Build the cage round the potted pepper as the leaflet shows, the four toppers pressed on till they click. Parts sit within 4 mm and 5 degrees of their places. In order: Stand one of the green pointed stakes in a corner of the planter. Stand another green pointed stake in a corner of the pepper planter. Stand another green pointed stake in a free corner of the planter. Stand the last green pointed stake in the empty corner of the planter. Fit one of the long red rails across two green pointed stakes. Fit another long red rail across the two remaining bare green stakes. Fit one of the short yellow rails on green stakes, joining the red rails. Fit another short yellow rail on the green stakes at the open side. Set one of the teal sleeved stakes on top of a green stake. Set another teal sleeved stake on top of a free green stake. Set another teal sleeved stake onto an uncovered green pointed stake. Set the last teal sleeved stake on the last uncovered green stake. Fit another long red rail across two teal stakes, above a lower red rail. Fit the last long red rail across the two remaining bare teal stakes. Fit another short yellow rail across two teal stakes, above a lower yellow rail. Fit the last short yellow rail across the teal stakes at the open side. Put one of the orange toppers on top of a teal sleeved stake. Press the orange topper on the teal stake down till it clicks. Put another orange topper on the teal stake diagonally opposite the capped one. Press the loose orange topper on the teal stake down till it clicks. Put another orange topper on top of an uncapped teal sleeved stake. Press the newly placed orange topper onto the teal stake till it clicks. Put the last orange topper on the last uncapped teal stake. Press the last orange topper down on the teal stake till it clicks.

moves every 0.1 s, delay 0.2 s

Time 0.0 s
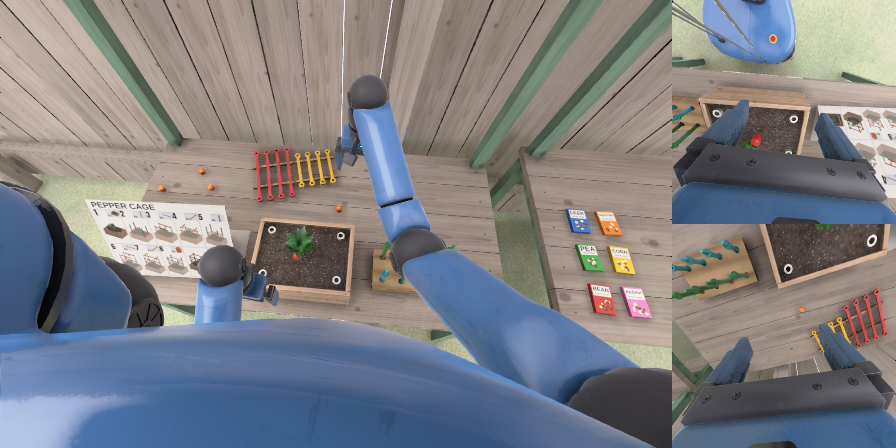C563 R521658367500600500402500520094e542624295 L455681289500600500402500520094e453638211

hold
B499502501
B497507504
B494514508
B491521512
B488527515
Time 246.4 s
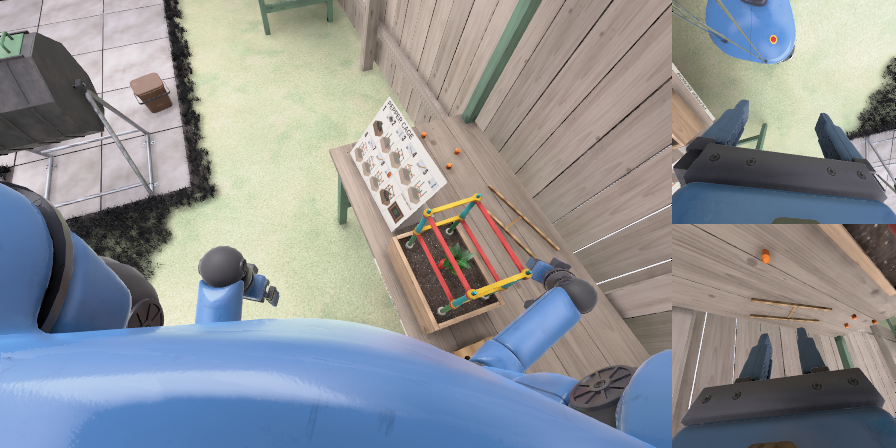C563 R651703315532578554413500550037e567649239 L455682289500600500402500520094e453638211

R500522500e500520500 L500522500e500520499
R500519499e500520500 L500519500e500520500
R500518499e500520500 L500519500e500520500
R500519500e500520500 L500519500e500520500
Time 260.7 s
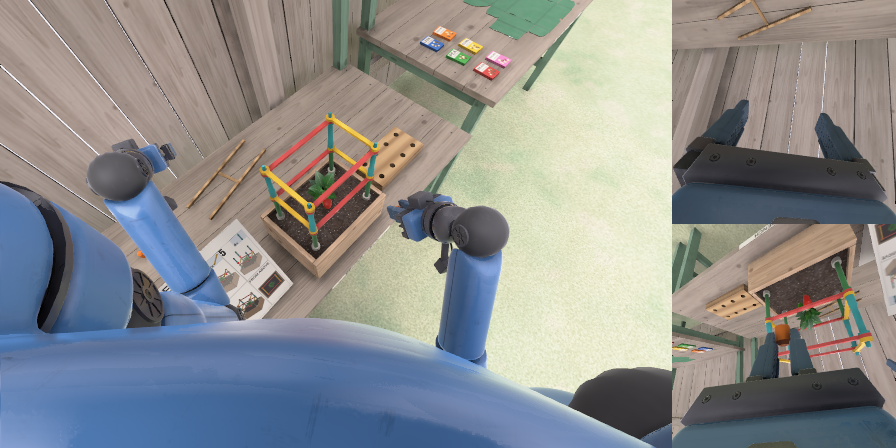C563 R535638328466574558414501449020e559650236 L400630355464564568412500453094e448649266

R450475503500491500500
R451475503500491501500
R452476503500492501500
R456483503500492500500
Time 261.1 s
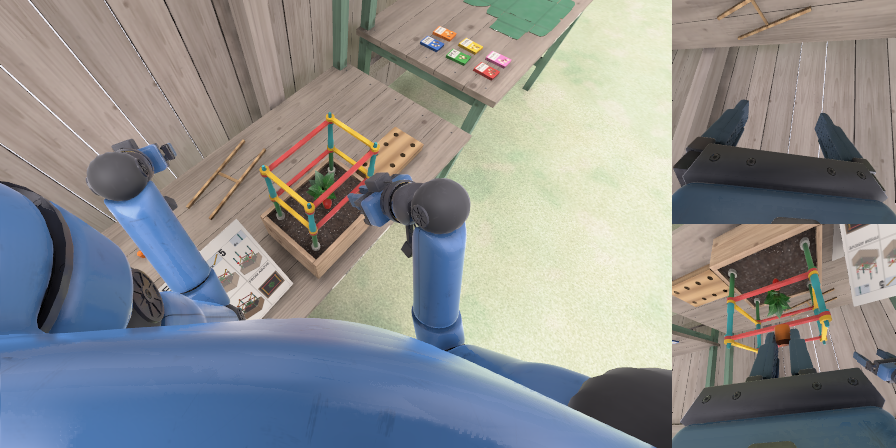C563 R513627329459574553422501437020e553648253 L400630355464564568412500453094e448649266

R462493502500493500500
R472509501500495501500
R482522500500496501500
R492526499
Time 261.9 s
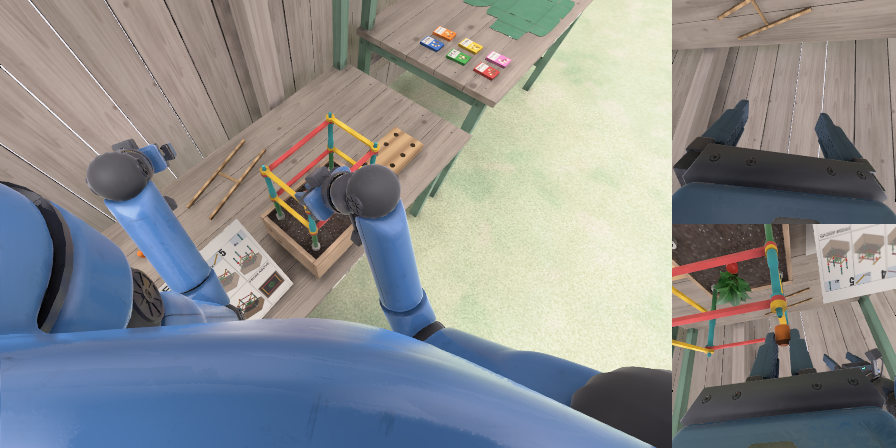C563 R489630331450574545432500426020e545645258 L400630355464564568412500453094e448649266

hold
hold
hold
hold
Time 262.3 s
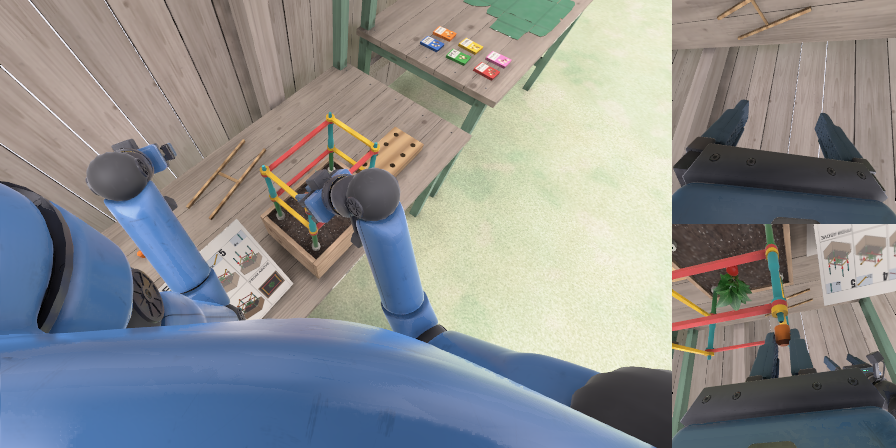C563 R489631330450574545432500426020e546646257 L400630355464564568412500453094e448649266

R501499499
hold
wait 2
R500503499
R500506499
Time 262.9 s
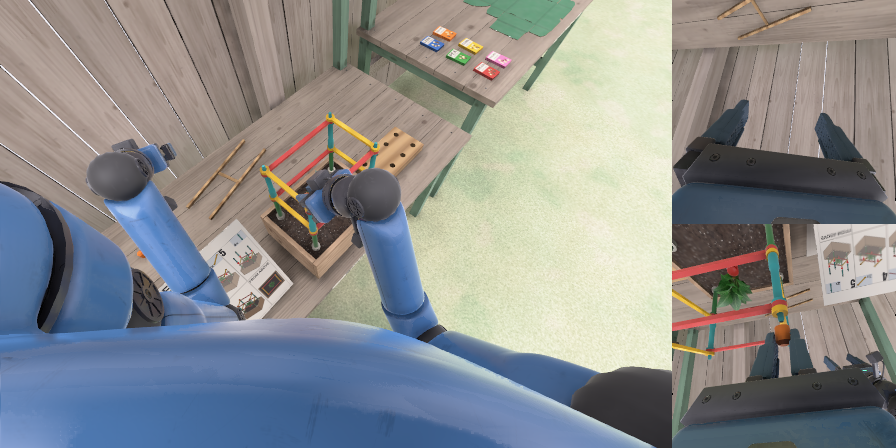C563 R489631330450574545432500426020e546646257 L400630355464564568412500453094e448649266

R500510499500500499500
R500512500
R500508500
hold
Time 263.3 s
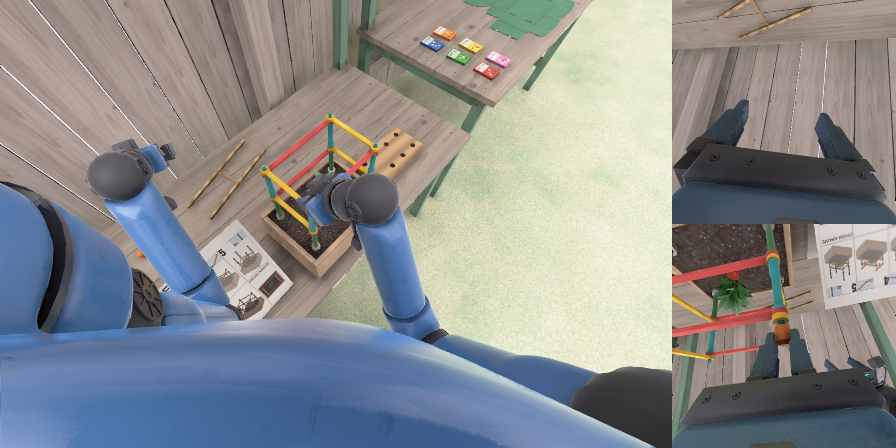C563 R489634330451575545432500426020e547646255 L400630355464564568412500453094e448649266

hold
R500500500499500500514
hold
hold
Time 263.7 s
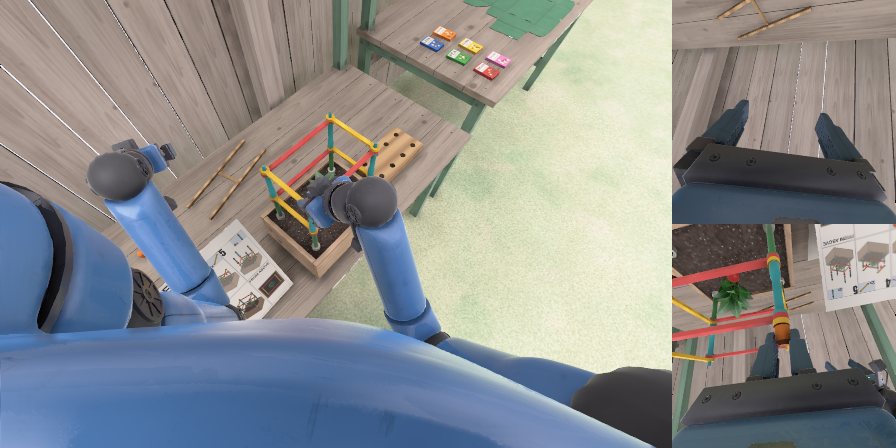C563 R489635330451574545432500426020e548647254 L400630355464564568412500453094e448649266

hold
hold
hold
R500496500
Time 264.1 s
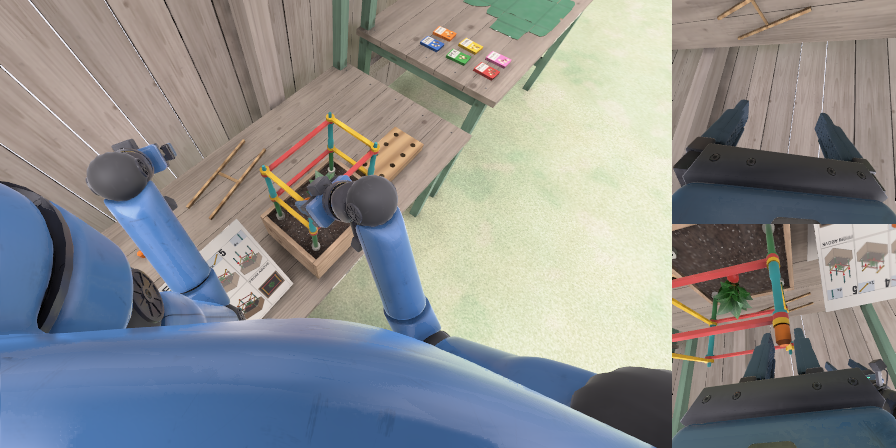C563 R489635330451575545432500426033e548647254 L400630355464564568412500453094e448649266

R500489500
R499485501
R498488502
R498493502
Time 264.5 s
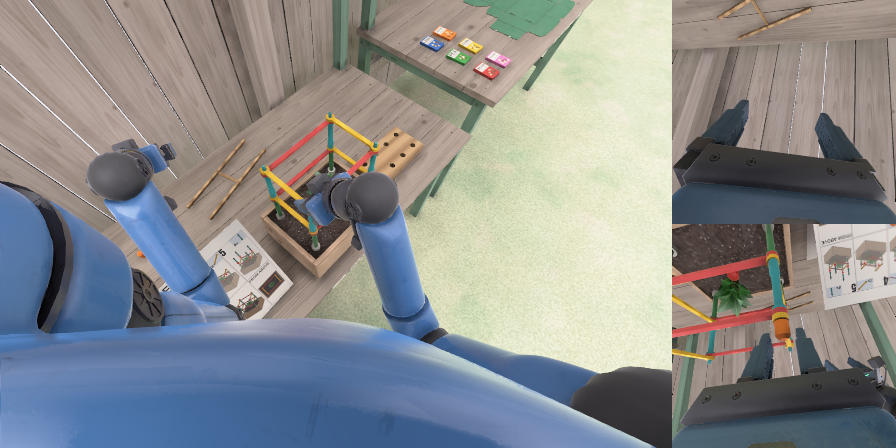C563 R489632330451575545432500426034e547646256 L400630355464564568412500453094e448649266

hold
hold
R500500499500500500466
hold
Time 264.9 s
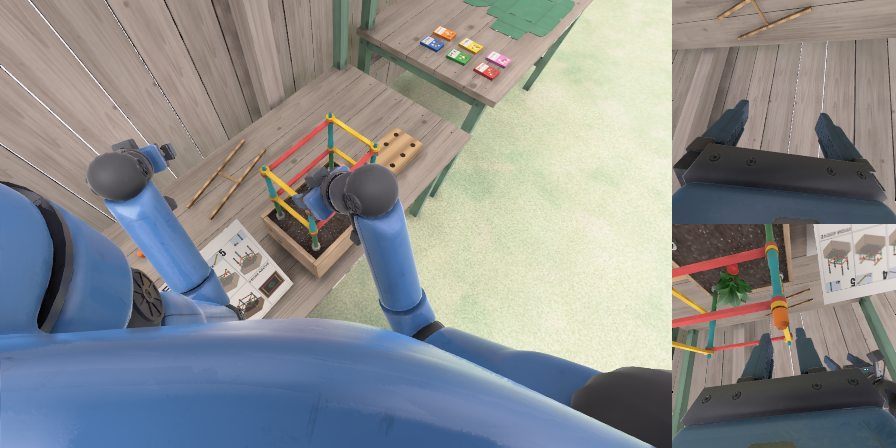C563 R489630331451575545432500426034e545645259 L400630355464564568412500453094e448649266

R500500500
hold
hold
hold
hold
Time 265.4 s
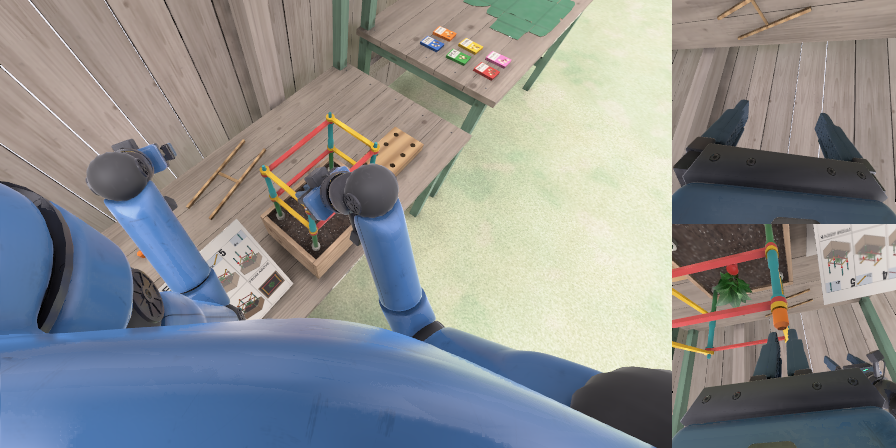C563 R489630331451575545432500426006e545645258 L400630355464564568412500453094e448649266

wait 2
R500503500
R500506500
R500508500
R499511501
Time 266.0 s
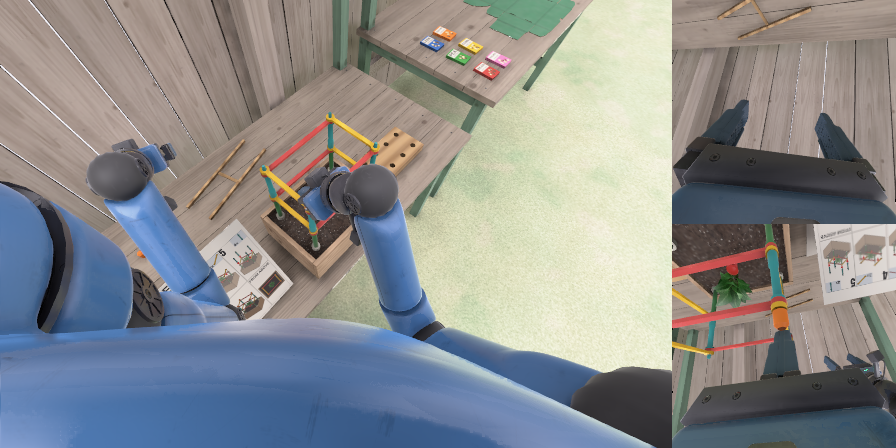C563 R489631331451575545432500426000e545645258 L400630355464564568412500453094e448649266

R499514501
R499516502
R499516502498500498500
hold
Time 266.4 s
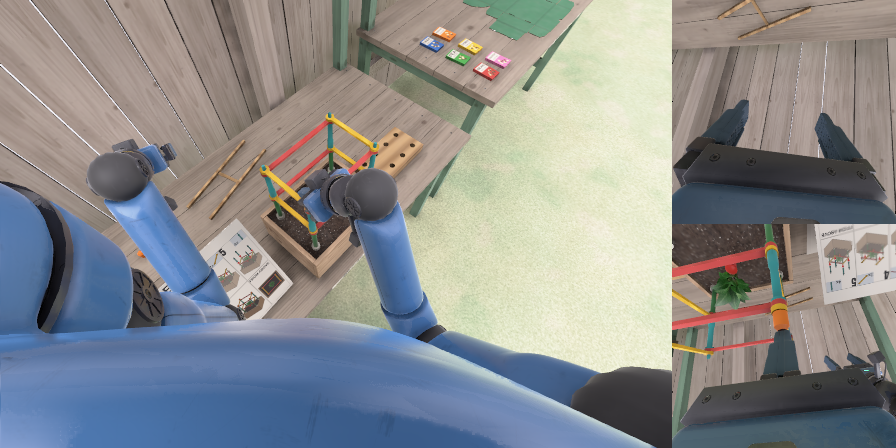C563 R488631332450573546432500426000e546646257 L400630356464564568412500453094e448649267

hold
hold
R500505501 L492509500498496499496
R500492502 L483519496495492497490
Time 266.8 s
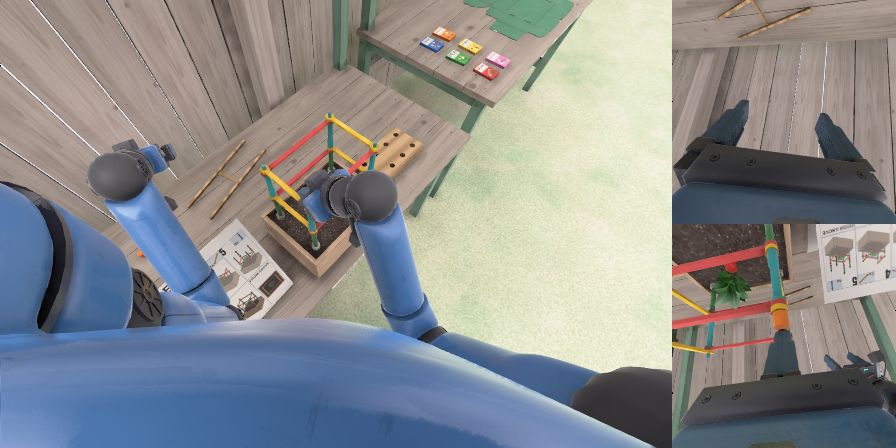C563 R488631332450573547432501427000e546646257 L400630356464564568412500453094e448649267

R502477504 L476528493493489495500
R508466503500500500510 L471532490492487494484
R518473503500500500508 L469534488491485494500
R527485505500500500511 L469535487492485494494
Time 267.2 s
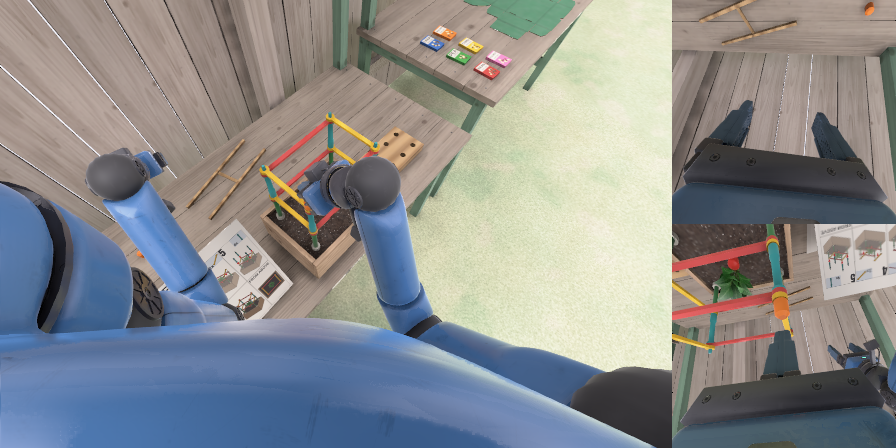C563 R489624331451575545432500426000e543644261 L392639352459571557419501442078e448649266

R537498508 L470535488493485493500
R544508511500500500508 L471535488493485492493
R546513512 L471535488493485492500
R546513511500500500510 L471535489493484491494
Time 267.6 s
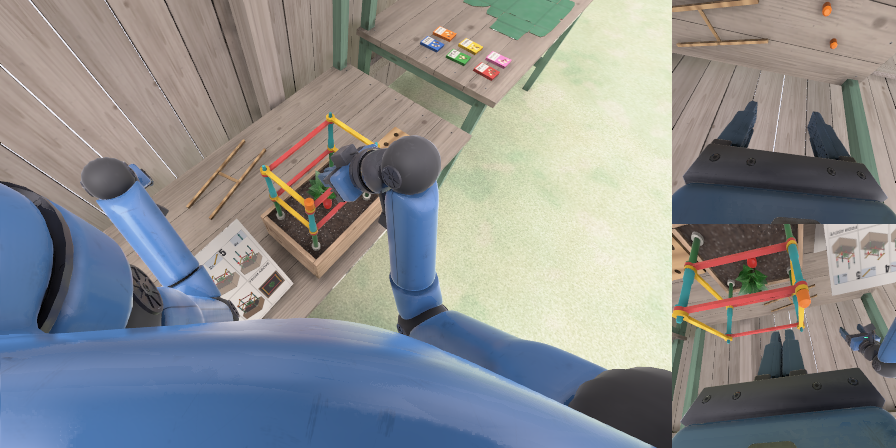C563 R503620335451574545432500426007e546642267 L378655348457582538434501425066e445648269

R546513511 L471534489494484491500
R545514511500500499505 L471534489495485491494
R543513510 L471535489496485491500
R540511509500501500503 L472536489496485491494
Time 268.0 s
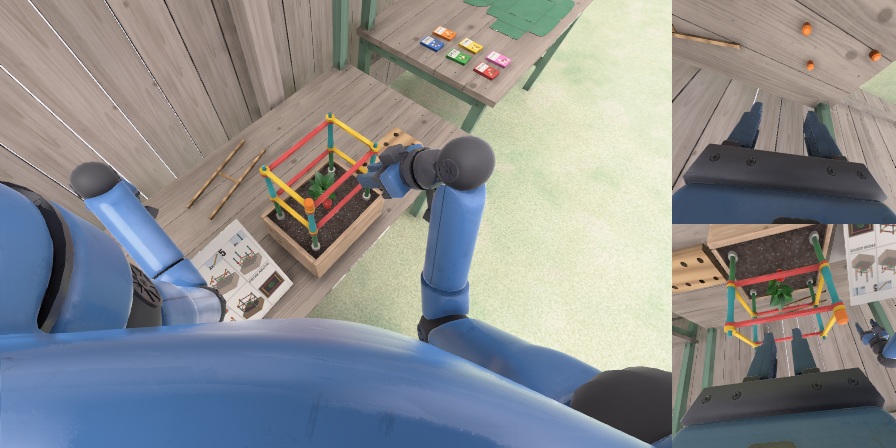C563 R523626339451574545433500426029e556645264 L365671342462590520454500411053e438646274

R531509507 L473539489496486490500
R520506505 L475542491497487491496
R509503502 L479546492498488492500
L483549494499491494500
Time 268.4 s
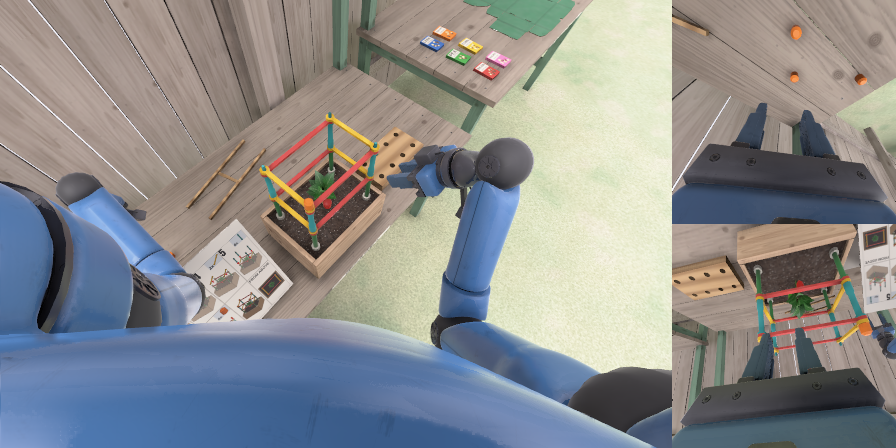C563 R539630343451574545432499427032e562645262 L352688338473596507475500403043e428642280

R500500500 L488549496500494496500
L494546498500496498500
L498536499500498499500
L500524499
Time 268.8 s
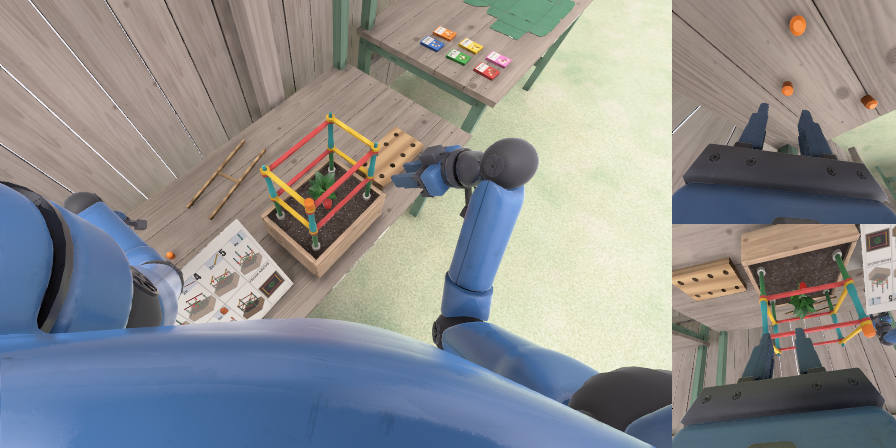C563 R541631343451575545432500427032e563645262 L345710336481598502488499401043e419637285

L500512500
hold
hold
hold
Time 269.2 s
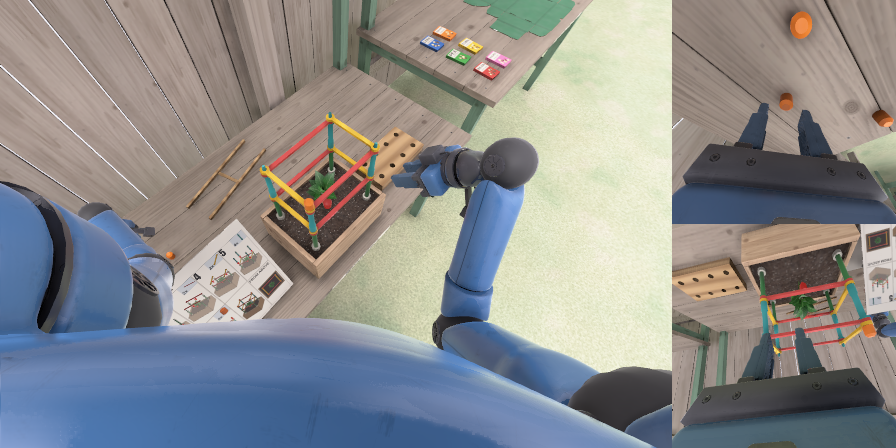C563 R540631343451575545432500427032e563645262 L345719335481598501489499401043e415634287

L501509499
L501519498501501500460
L500520498501501500460
L500516499500500501460
L500509500
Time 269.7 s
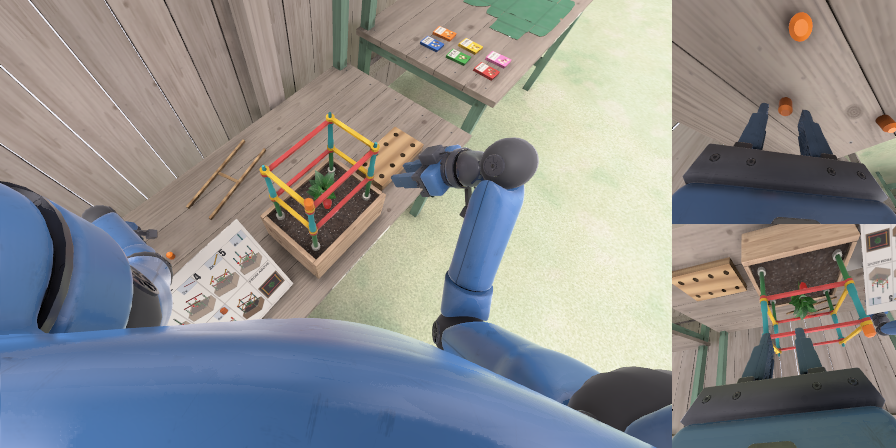C563 R540631343451575545432500427032e563645262 L345723335481598502488500401043e413634288

L500502500500500500473
hold
hold
hold
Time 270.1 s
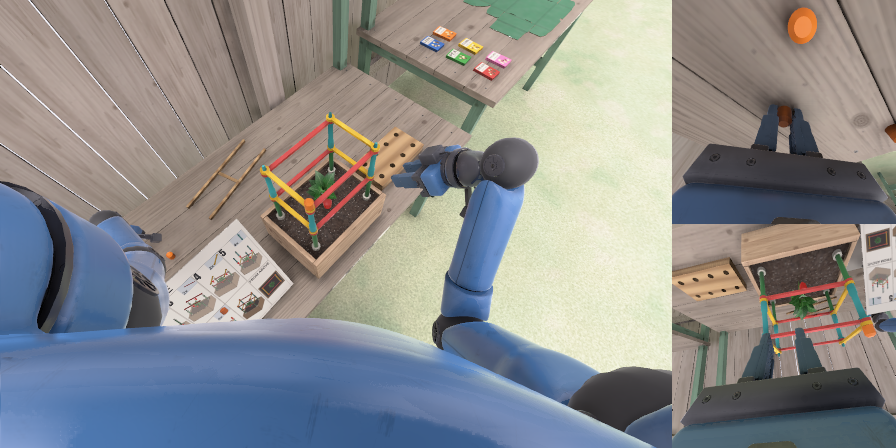C563 R540631343451575545432500427032e563645262 L345727335481598502488500401020e411632290

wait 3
R500498500 L501498500
R500493500e500493500 L500493500e501494499
R500487499e500486500 L500487500e499485500
R500480499e500481500 L500480500e500481500
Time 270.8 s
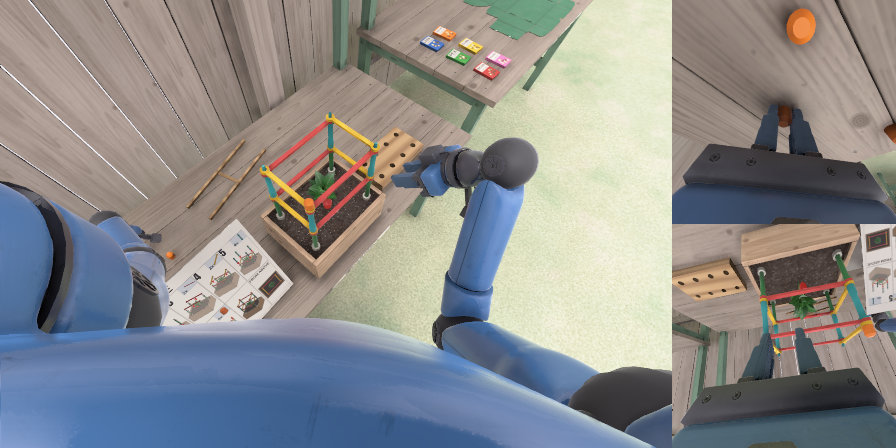C563 R540631343451575545432500427032e563645263 L345727335481598502488500401020e412632289

R500476499e500479504 L500475500e503483497
R500476500e500479504 L500475500e503483497
R500479500e500480502 L500479500e501482499
R500481500e500481500 L500482500e499480500
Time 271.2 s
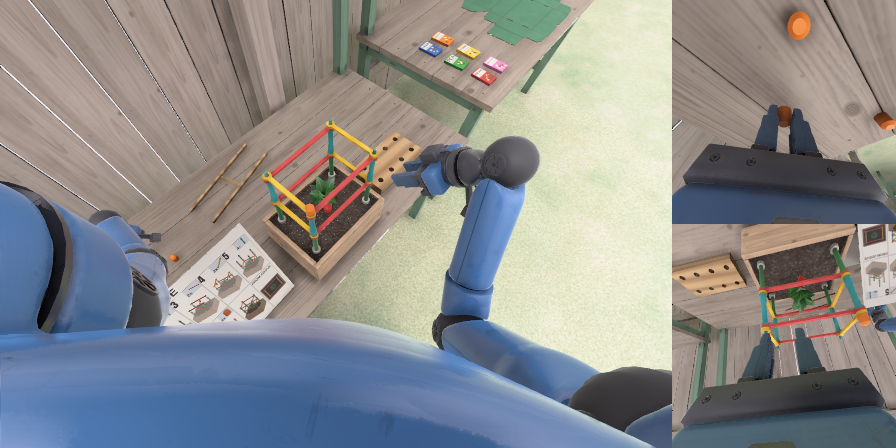C563 R540629343451575545432500427032e563645263 L345726335481598502488500401020e412632289

R500482500e500481500 L500482500e499480500
R500481500e500480500 L500481500e500481500
R500480500e500480500 L500480500e500481499
R500481499e500480500 L500481499e500480500
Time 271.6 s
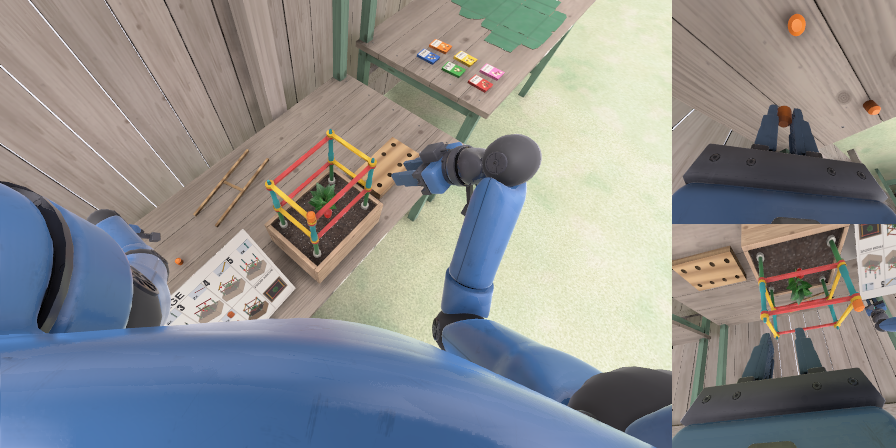C563 R540629343451575545432500427032e563645264 L345726335481598502488500401020e413633289

R500481499e500480499 L500480500e500480500
R500480500e500480500 L500480500e500480500
R500481500e500480500 L500481500e500480500
R500483500e500481498 L500483500e499479501
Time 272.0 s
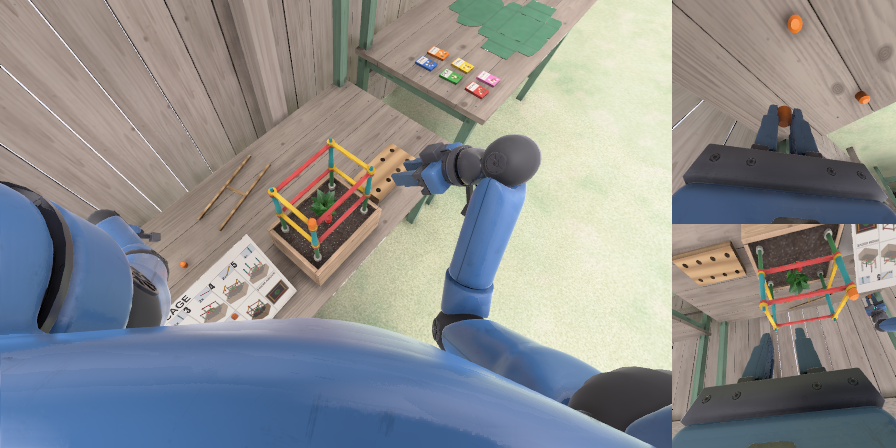C563 R540629343451575545432500427032e563645264 L345726335481598502488500401020e413633289

R500488500e500483495 L500487500e496477503
R500494500e500490496 Le497486502
hold
hold
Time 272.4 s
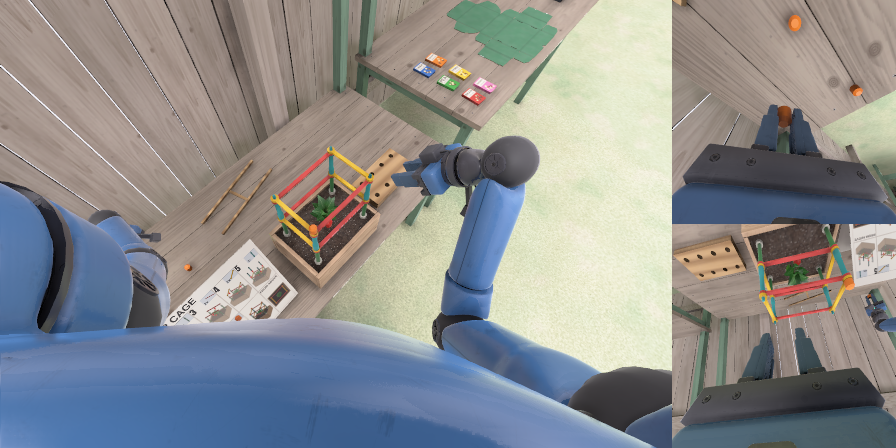C563 R540630343451575545432500427032e563645263 L345727335481598502488500401020e412632290

hold
L500499500
L501498500
L510494504500502500500
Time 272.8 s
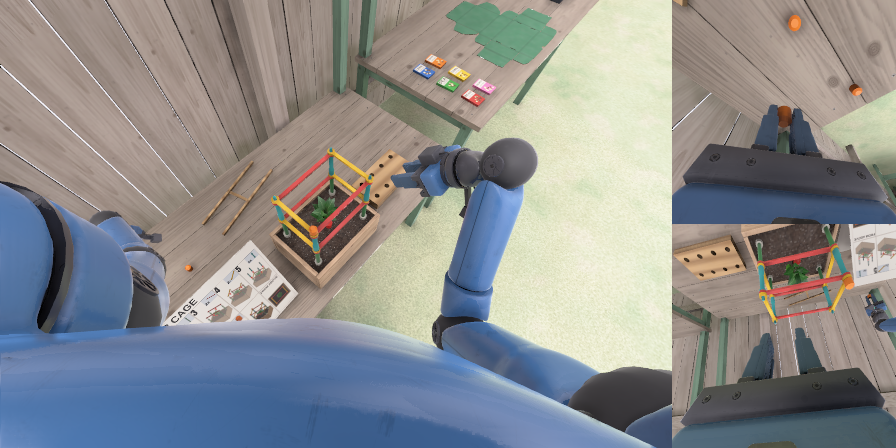C563 R540631343451575545432500427032e563645262 L345727335481598502488500401020e411632290

L521490508500506500500
L532484513500509500500
L540480517500510500500
L544478518500511500500
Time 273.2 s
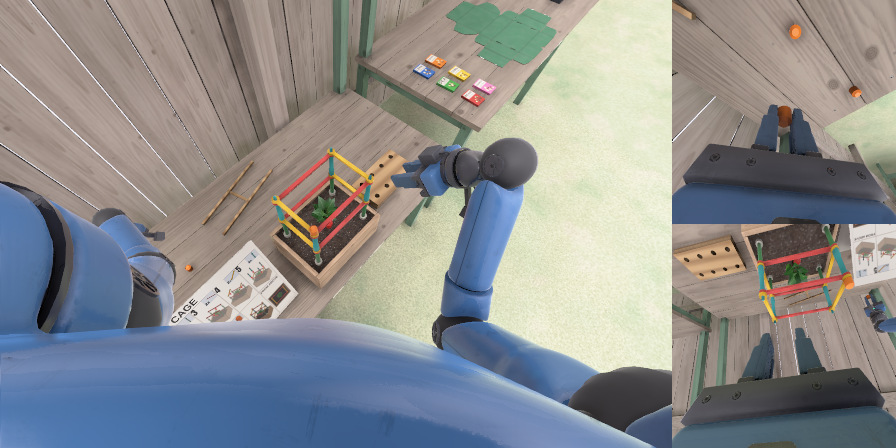C563 R540631343451575545432500427032e563645262 L350725337481598503484500401020e417635287

L545477518500512500500
L545478518500512499500
L544478518500512499500
L544478519500512500500
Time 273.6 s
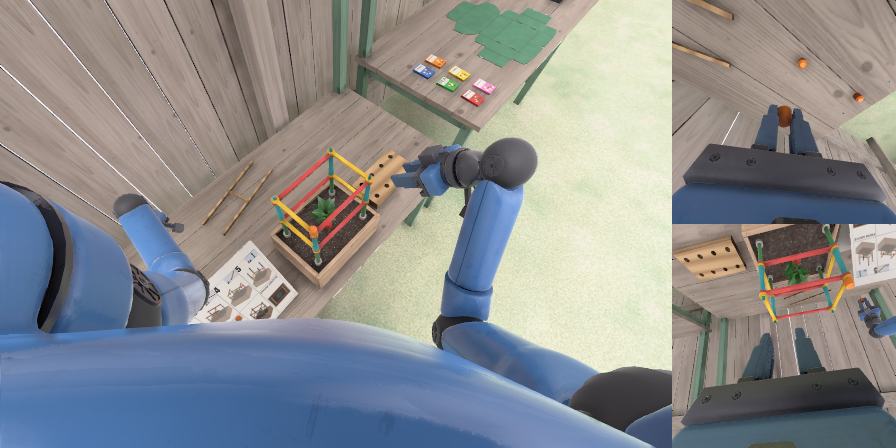C563 R540631343451575545432500427032e563645262 L368716344481598506468500405020e431643282

L545478519500512500500
L546478519500512499500
L545478519500512499500
L545478519500512500500
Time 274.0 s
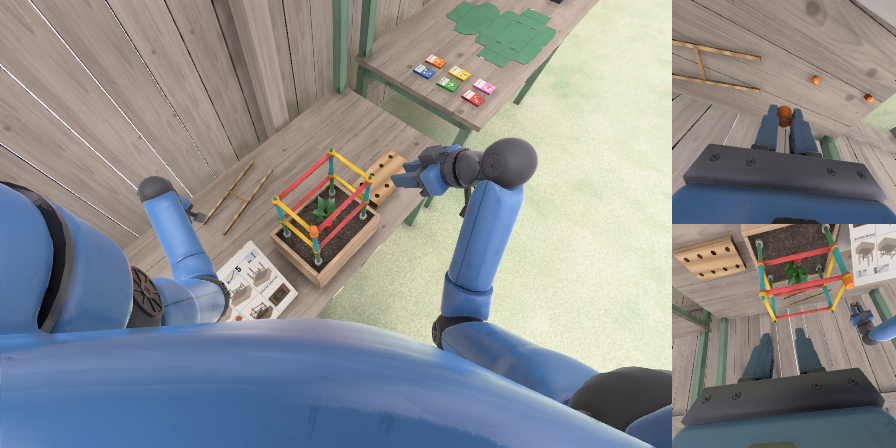C563 R540631343451575545432500427032e563645262 L388706352483598509451500413020e440646278

L545477519500512500500
L545477519500512499500
L544478519500512499500
L544478519500512499500
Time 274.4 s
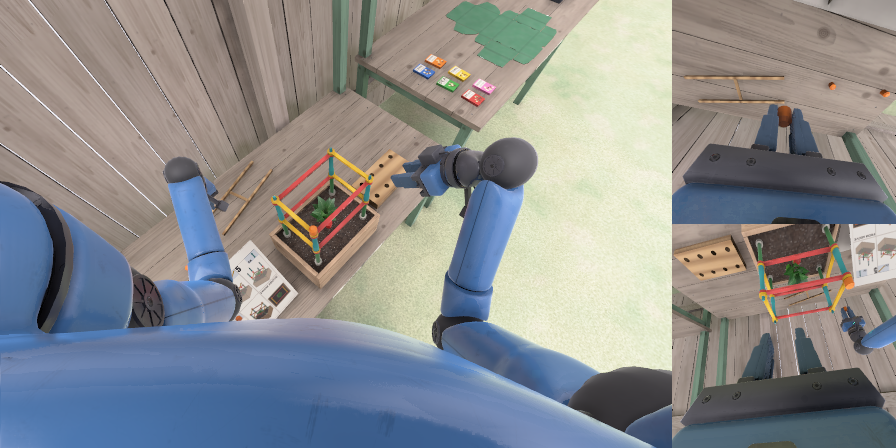C563 R540631343451575545432500427032e563645262 L409696360485598512436500423020e445646279

L545478518500512500500
L545478518500511500500
L545478518500511499500
L545477519500512499500
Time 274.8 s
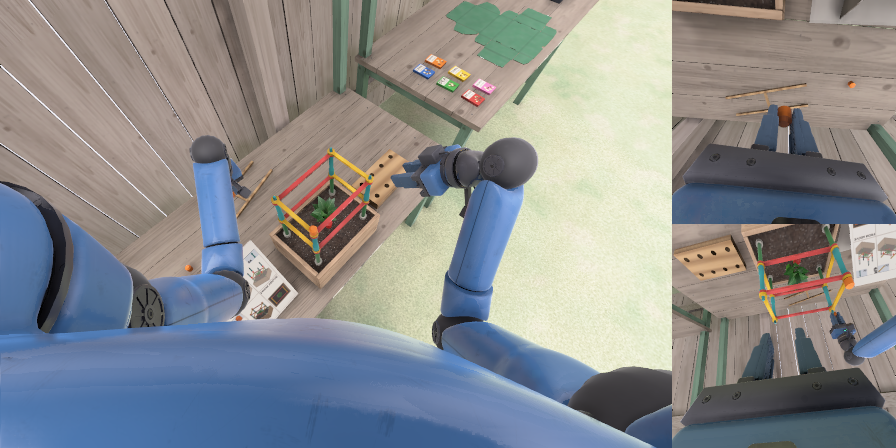C563 R540631343451575545432500427032e563645262 L429686368487598515423500436020e449645283

L545477518500512500500
L545478518500512500500
L545478518500512499500
L545477518500512499500
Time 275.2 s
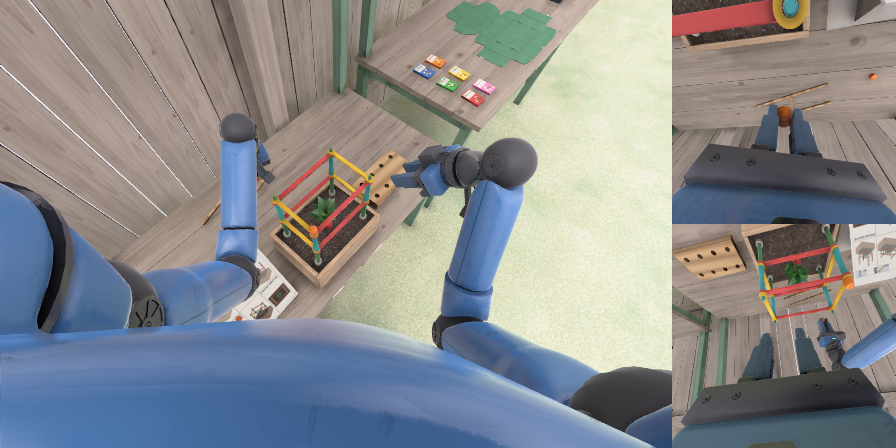C563 R540631343451575545432500427032e563645262 L449676376490598517413500451020e454643290

L545477518500512500500
L544478518500512500500
L544478518500512499500
L545477518500511499500
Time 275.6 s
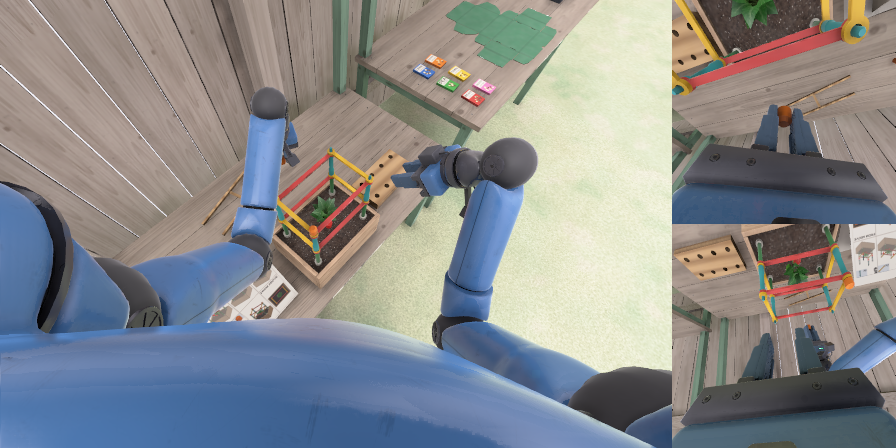C563 R540631343451575545432500427032e563645262 L469666384493598518405500468020e461638300

L545478517500511500500
L541485516501511500500
L536495514501510499500
L526510510500507499500
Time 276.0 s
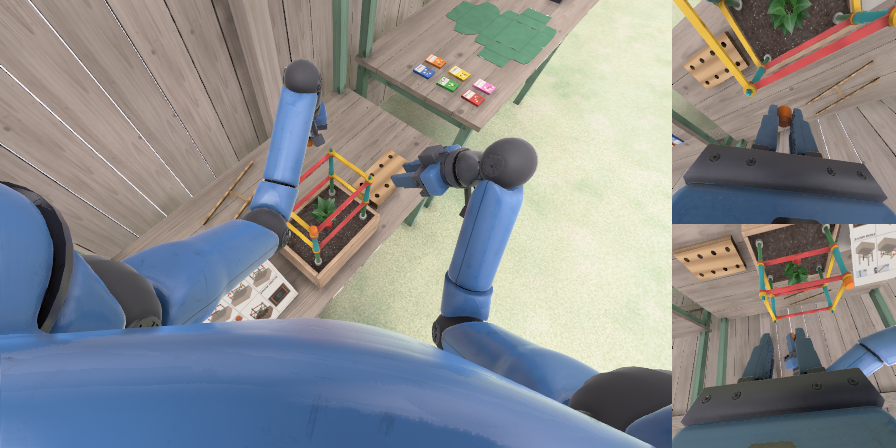C563 R540631343451575545432500427032e563645262 L489657392497598518401500485020e470630310

R500500499 L516522507500504500500
L507526503
L502522500501501500500
L500512500
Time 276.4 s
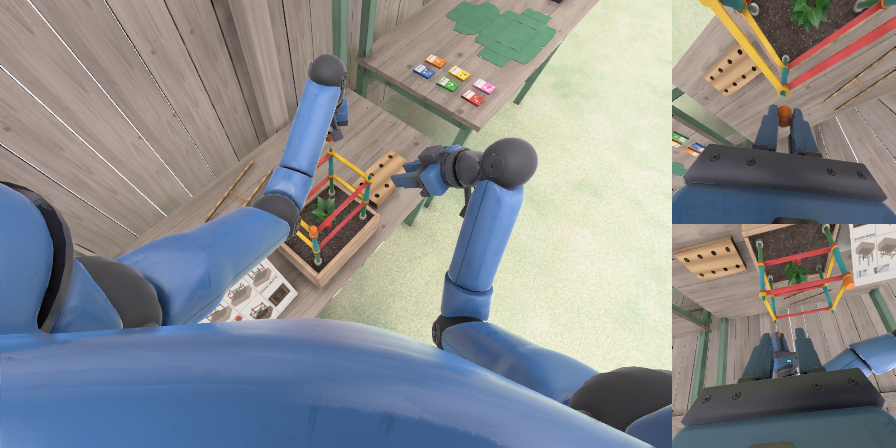C563 R540631343451575545432500427032e563645262 L501660397499598519400500496020e475625314

L500503500
L500500499
hold
hold
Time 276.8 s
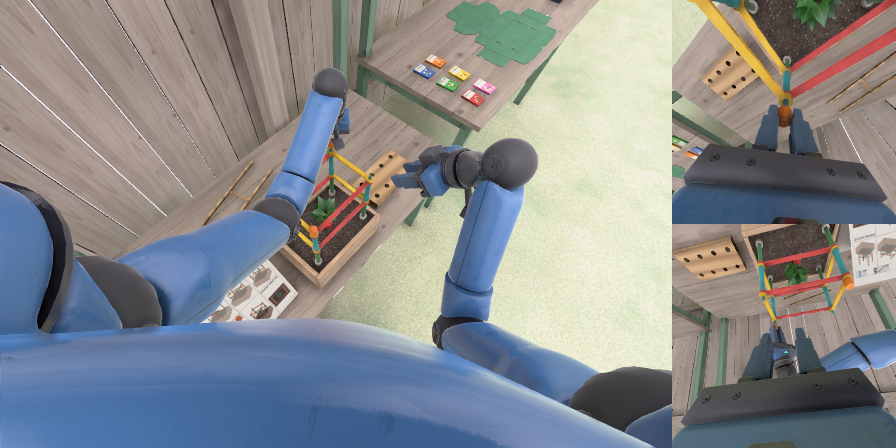C563 R540631343451575545432500427032e563645262 L502666397499598520400500497020e475626313

L499502499
L498505498
L499510499499500500500
L500512500
